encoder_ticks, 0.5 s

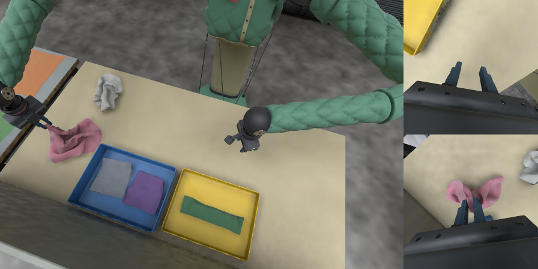R joints 87 61 -92 77 89 -84 -57, 864 -591 164, 0 0 -100, -96 27 0, 13. L joints 91 49 -102 117 85 -80 8, 680 181 144, 0 0 -100, -87 -49 0, 42. Torso joints 717. Base. Camera 988 84 847, -39 -9 -92, -31 95 4
3034,2739,999,2929,3060,1092,1394,13,3086,2604,890,3377,3020,1142,2137,42,717,0,0,2048

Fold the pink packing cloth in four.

3041,2743,1005,2941,3061,1077,1401,7,3087,2604,890,3377,3020,1142,2136,42,718,0,0,2048
